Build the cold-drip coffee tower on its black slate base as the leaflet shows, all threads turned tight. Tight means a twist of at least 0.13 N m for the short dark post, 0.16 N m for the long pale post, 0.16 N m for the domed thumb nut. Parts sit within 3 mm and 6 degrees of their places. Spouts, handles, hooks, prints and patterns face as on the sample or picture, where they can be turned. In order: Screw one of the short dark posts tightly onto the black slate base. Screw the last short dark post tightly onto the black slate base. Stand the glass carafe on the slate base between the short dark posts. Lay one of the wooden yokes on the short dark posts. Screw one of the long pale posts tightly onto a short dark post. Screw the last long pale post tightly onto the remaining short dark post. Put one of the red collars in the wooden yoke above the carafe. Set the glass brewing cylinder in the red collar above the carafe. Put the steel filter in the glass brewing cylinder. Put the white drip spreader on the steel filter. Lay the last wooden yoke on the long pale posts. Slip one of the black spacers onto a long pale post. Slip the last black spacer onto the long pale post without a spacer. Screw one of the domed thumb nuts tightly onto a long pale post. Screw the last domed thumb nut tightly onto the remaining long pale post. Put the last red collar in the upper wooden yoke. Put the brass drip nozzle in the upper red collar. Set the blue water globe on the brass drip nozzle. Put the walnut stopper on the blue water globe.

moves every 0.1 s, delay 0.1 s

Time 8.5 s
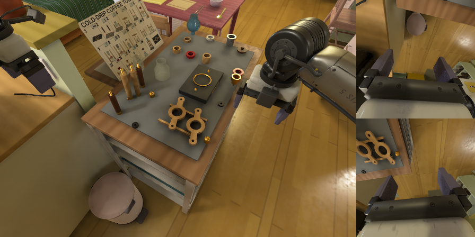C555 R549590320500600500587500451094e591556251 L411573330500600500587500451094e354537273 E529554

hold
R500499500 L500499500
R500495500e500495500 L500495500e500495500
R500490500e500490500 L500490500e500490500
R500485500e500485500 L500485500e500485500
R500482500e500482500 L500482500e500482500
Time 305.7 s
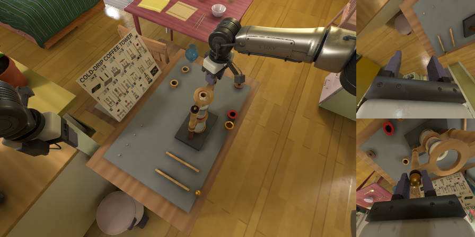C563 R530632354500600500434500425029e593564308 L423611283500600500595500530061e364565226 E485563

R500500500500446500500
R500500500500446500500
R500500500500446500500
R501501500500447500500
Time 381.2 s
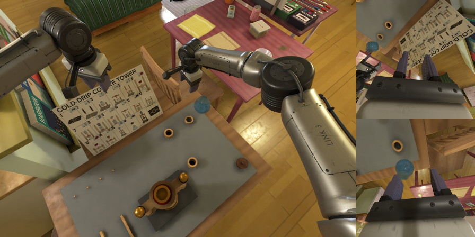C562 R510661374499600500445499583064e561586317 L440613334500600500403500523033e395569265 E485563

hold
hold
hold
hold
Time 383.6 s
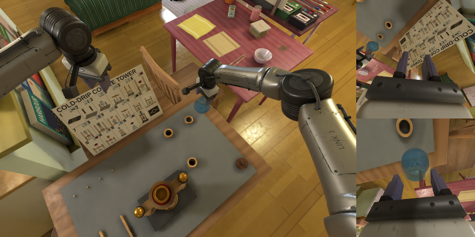C562 R529680368499600500445499583064e576594314 L440613333500600500403500523033e395569265 E485563

R500513499
R500515500
R500514500
R499510500
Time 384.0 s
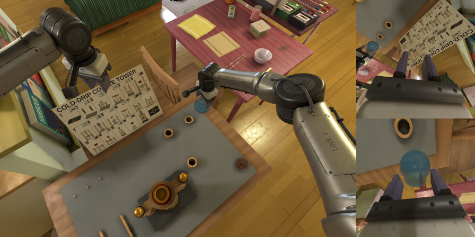C562 R529685368499600500445499583064e574597314 L440613333500600500403500523033e395569265 E485563

R500505500
hold
hold
R500500500500500500476
hold
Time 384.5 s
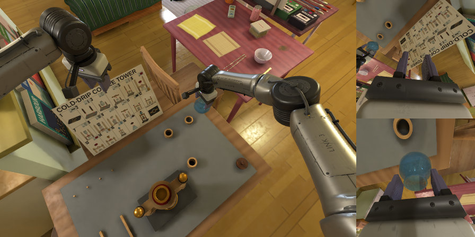C562 R529687368499600500445499583064e573599313 L440613333500600500403500523033e395569265 E485563

hold
hold
hold
hold
hold
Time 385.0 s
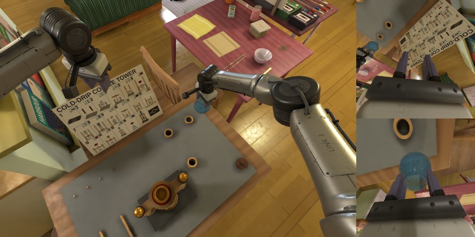C562 R529687368499600500445499583047e573599313 L440613333500600500403500523033e395569265 E485563

hold
hold
R500500500500500500493
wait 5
R500493500
R499486499
R497474497
R492466491500499500500
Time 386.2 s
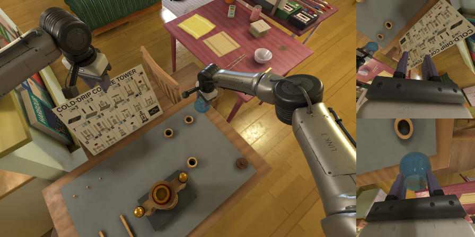C562 R529684368499600501445499583047e574597314 L440613333500600500403500523033e395569265 E485563

R484460479500497500500
R474459468500495500500
R469461461499494500500
R468462459499494500500e500471503
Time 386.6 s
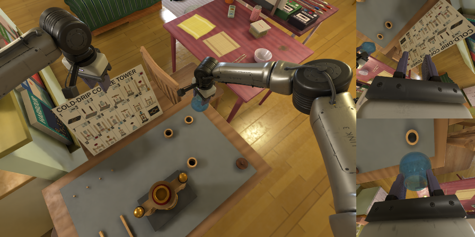C562 R522669359499600501442499581047e581585315 L440613333500600500403500523033e395569265 E485563

R468463458499494500500
R468463458500494500500
R469463457499494500500
R471462456499495500500
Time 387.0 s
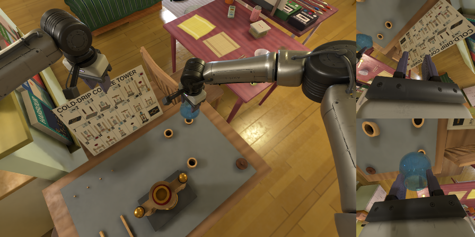C562 R509654341500600501435499576047e580575316 L440613333500600500403500523033e395570265 E485563

R473461454500494500500
R476461453500494500500e487474500
R479461452499494500500e486473499
R482462451499494500500e486473498
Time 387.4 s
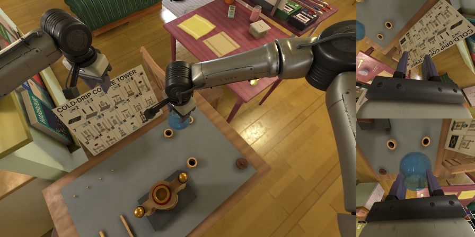C562 R498637322499600501429499570047e576564317 L440613333500600500403500523033e395570265 E485563

R484461450499494500500
R487461449499494500500
R490462448500494500500
R493462447500494500500
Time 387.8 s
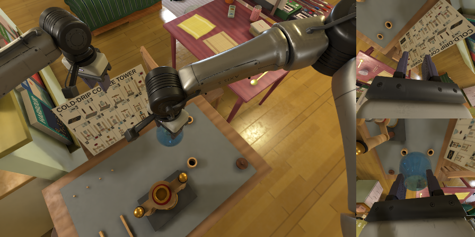C562 R492620300499600500423499564047e570552315 L440613333500600500403500523033e395569265 E485563

R494462447499494500500
R494463448499494500500
R495467449499494500500
R496474452499495500500
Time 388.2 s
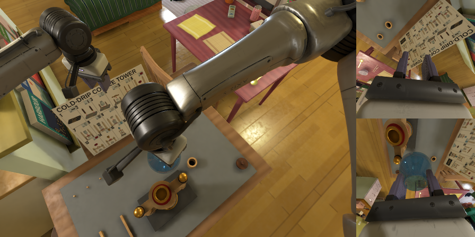C562 R490604278499600501418499557047e563541312 L440613333500600500403500523033e395569265 E485563

R496488461499496500500
R496501471499497500500
R497510483
R499513492500499500500e490502500
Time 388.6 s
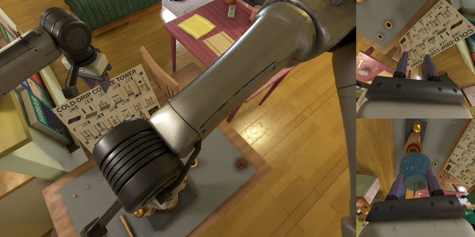C562 R489598261499600500414499552047e554535309 L440613333500600500403500523033e395569265 E485563

R500509498
hold
hold
hold
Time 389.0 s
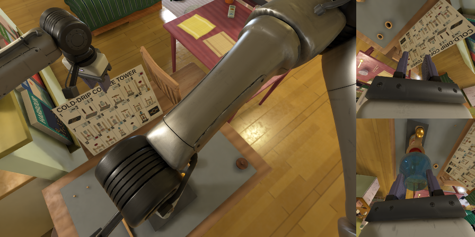C562 R489602259499600500414499551047e551536309 L440613333500600500403500523033e395569265 E485563

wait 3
R500502500
R500506500
R500508499
R500509500
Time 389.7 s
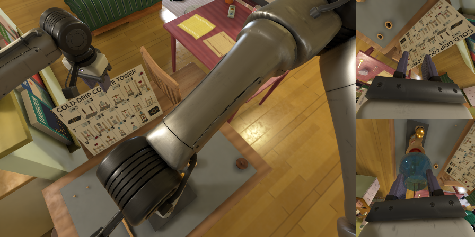C562 R489604259500600500414500551047e551536309 L440613333500600500403500523033e395569265 E485563

R500510500
R500511500
R500509500
R500506500
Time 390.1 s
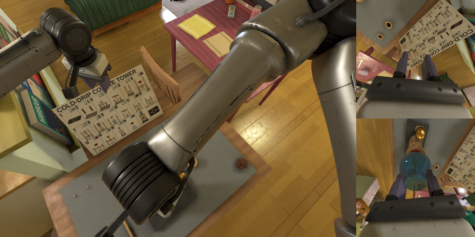C562 R489609259500600500414499551047e549539310 L440613333500600500403500523033e395569265 E485563

R500503500
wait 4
R500501500500500500510
hold
hold
hold
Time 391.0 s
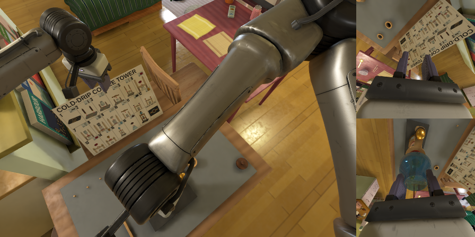C562 R489609259499600500414499551047e549540310 L440613333500600500403500523033e395569265 E485563

R500501500
hold
hold
hold
R500494500
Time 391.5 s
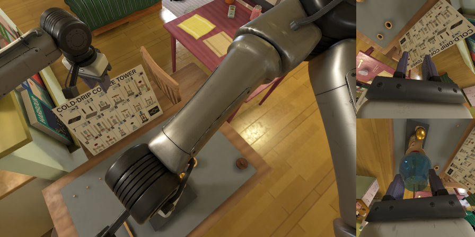C562 R489610259499600500414499551057e549540310 L440613333500600500403500523033e395569265 E485563

R500487500500500500512
R500477500
R501470501
R505473505500501500500
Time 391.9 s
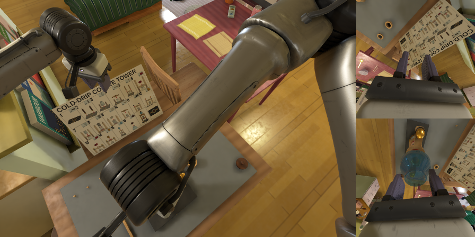C562 R489605259499600500414499551057e550537309 L440613333500600500403500523033e395569265 E485563

R510482510
R516499516500502500500
R521515520500503500500
R525530524500504500500
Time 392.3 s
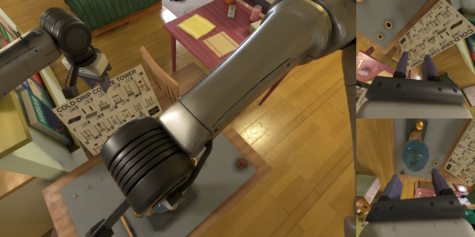C562 R493597263499600500415499552069e559534309 L440613333500600500403500523033e395569265 E485563

R528540527500504500500
R530545529500504500500
R530546528500504500500e538531504
R531547526500504500500e538530501
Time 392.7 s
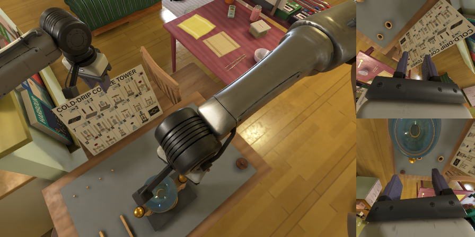C562 R504613275499600500418499557069e574546313 L440613333500600500403500523033e395569265 E485563

R533547523500504499500e538531499
R534547520501504499500e538532497
R535548518501504500500e538530493
R536548515500504500500
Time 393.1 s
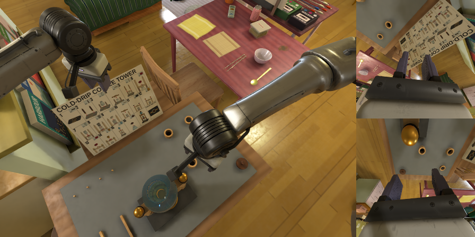C562 R518633285500600500422500562069e590560313 L440613333500600500403500523033e395569265 E485563

R538548514500504500500
R538547512501504500500e541538481 Le500500500
R538547510501504500500e543542476
R539547509500504500500e537536474
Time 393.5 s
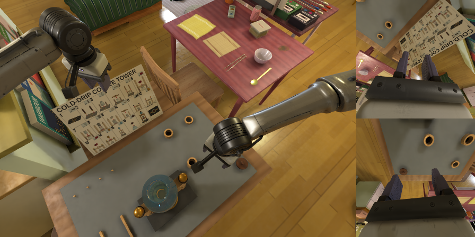C562 R534654292499600500425499566069e607574308 L440613333500600500403500523033e395569265 E485563

R539547508500504500500
R540547507500504500500
R540547506500504500500e525524474
R540547505501504500500e522521476
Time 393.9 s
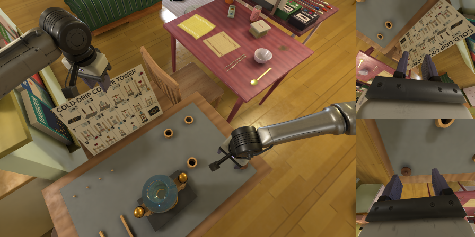C562 R551674296499600500429499571069e621586297 L440613333500600500403500523033e395569265 E485563

R539545503501504500500
R534539503500504500500
R529532503500503500500
R520522502
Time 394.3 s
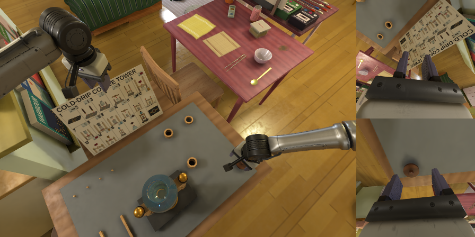C562 R567693298499600500434500575069e629594289 L440613333500600500403500523033e395569265 E485563

R513514501500501500500
R506507500
hold
hold
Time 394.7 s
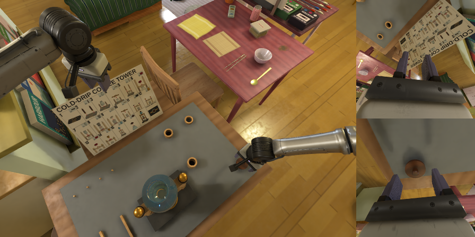C562 R574701298499600500435499576069e630596287 L440613333500600500403500523033e395569265 E485563

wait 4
R499500500
hold
hold
hold
R499505500
R499510499
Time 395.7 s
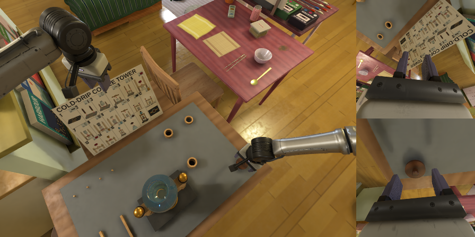C562 R573700298499600500435499576069e630596287 L440613333500600500403500523033e395569265 E485563

R499516499e491508506
R500520500
R499517501
R500512500
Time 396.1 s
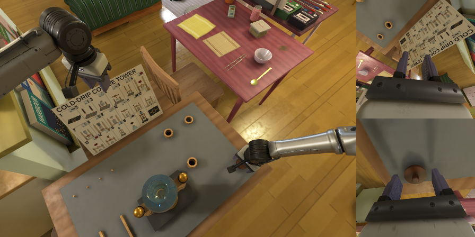C562 R573707298499600500435499576069e627599289 L440612333500600500403500523033e395569265 E485563

R500506500
hold
hold
R500500500500500500475
hold
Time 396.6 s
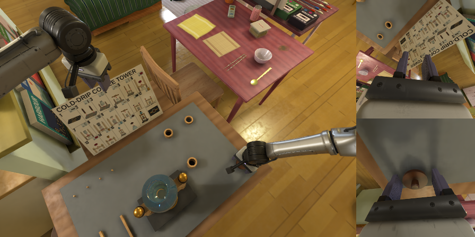C562 R573710298499600500435499576069e626602289 L440612333500600500403500523033e395569265 E485563

hold
hold
hold
hold
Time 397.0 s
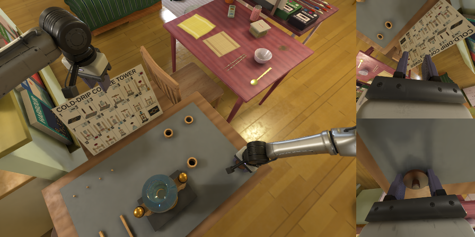C562 R573710298499600500435499576052e626602289 L440612333500600500403500523033e395569265 E485563

hold
hold
R500494500
R500486500
R501475500
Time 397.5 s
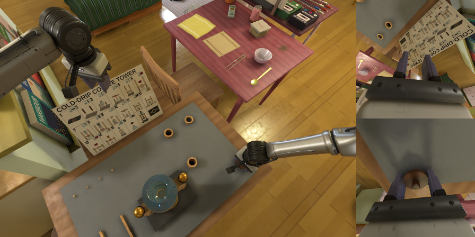C562 R573708298499600500435499576051e626601289 L440612333500600500403500523033e395569265 E485563

R501465500e514479494
R500452500e517473491
R500443501e520471486
R500438500e521470483
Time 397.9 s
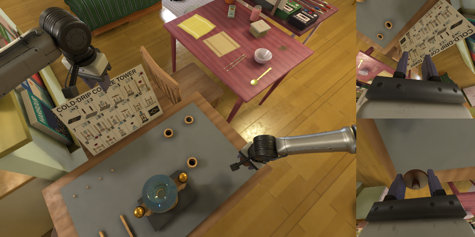C562 R573691298499600500435499576051e632593286 L440612333500600500403500523033e395569265 E485563

R498438500e518473483
R488440499e511478490
R477442499500499500500e501483501
R466448499500497499500e490487516
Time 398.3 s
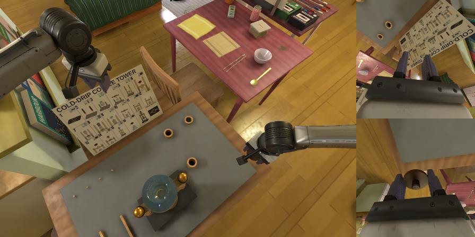C562 R570665298499600500435499576051e640581280 L440613333500600500403500523033e395569265 E485563

R458453498500497499500e478488529
R452458498500497500500e469488536
R449461497500497500500e462485540
R448462495499496500500
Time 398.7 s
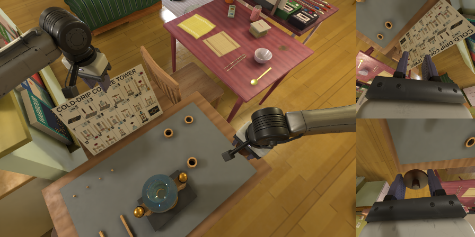C562 R552645297500600501432499573051e632576290 L440612333500600500403500523033e395569265 E485563

R449463493499496500500
R451462489500497501500
R451462486500497501500e450477528
R453462481500496500500e448474525
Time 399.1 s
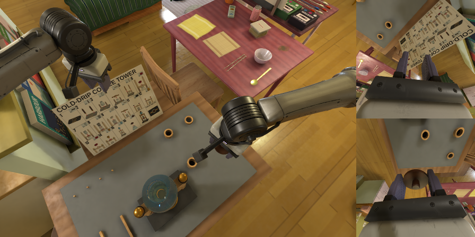C562 R530629292499600501428499569051e612569305 L440613333500600500403500523033e395569265 E485563

R455461477500496500500e446473520
R457461473499497500500e447472515
R460463470499497500500e445471509
R461463467500496501500
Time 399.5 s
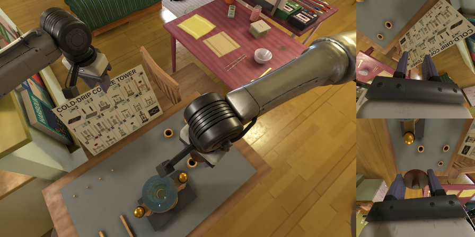C562 R511612281500600500425500566051e589557313 L440613333500600500403500523033e395569265 E485563

R463464465500496501500
R465468466499497500500
R468475468499497500500
R473489474
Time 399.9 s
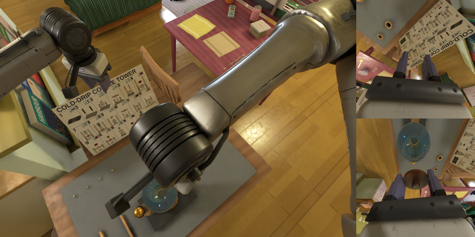C562 R496598266500600500421500562051e565544313 L440613333500600500403500523033e395569265 E485563

R480502481500498501500
R489511490
R495513496
R499509499
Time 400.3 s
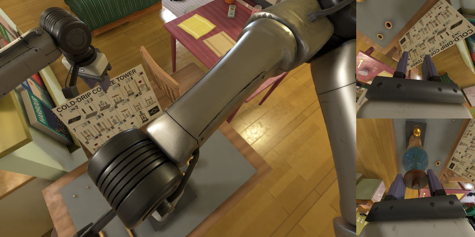C562 R489599259499600500420499560051e552542311 L440613333500600500403500523033e395569265 E485563

hold
R500501500
hold
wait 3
R500503500e499493497
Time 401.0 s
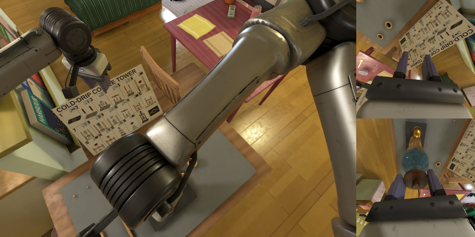C562 R489600259499600500420499560051e551543312 L440613333500600500403500523033e395569265 E485563

R500507500e499489496
R500509499e497490496
R500510499e497492497
R500509500e498493497
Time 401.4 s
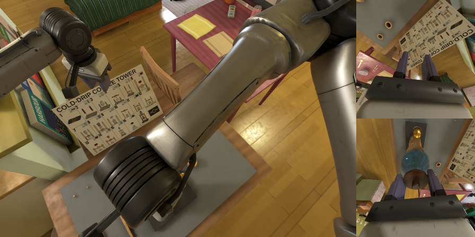C562 R489603259499600500420499560051e550540311 L440613333500600500403500523033e395569265 E485563

R500507500e498494497
hold
hold
hold
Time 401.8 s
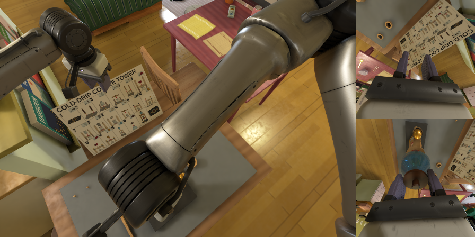C562 R489606259499600500420499560051e549538309 L440613333500600500403500523033e395569265 E485563

hold
hold
R500502500500500500511
hold
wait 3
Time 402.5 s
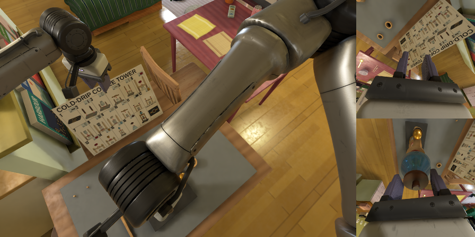C562 R489606259499600500420499560062e549538310 L440613333500600500403500523033e395569265 E485563

hold
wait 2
R500494500
R500488500500500500531
R501480501
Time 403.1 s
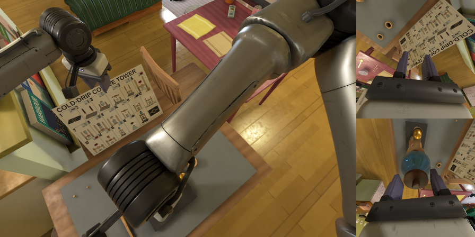C562 R489604259499600500420499559062e549537309 L440613333500600500403500523033e395569265 E485563

R502475503
R508476512500502500500
R516482522500504500500
R524490533500505499500
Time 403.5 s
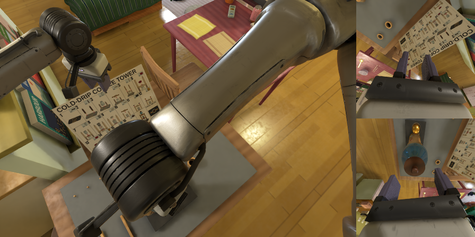C562 R491595262499600500421499561084e555533308 L439613333500600500403500523033e395569265 E485563

R530496541500506499500
R533499545500507500500
R533500545500507500500
R528500540500506500500
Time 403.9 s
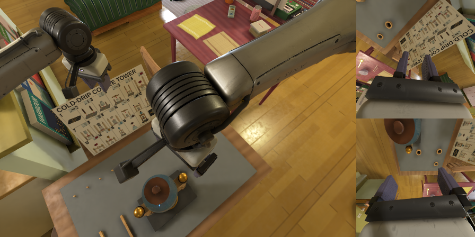C562 R504593280499600500427499568093e577536310 L440613333500600500403500523033e395569265 E485563

R523500533500505500500
R517500523501504500500
R511500514
R505500507500501499500
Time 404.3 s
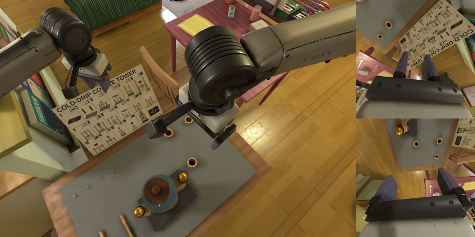C562 R512593293499600500432499573093e592541308 L440613333500600500403500523033e395569265 E485563

hold
hold
hold
hold
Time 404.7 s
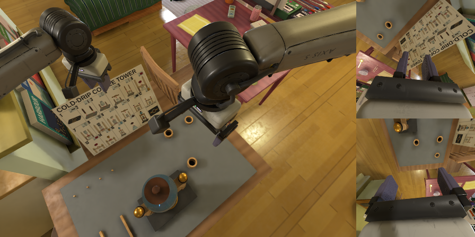C562 R513593294500600500432500573093e594541308 L440613333500600500403500523033e395569265 E485563

hold
hold
hold
hold
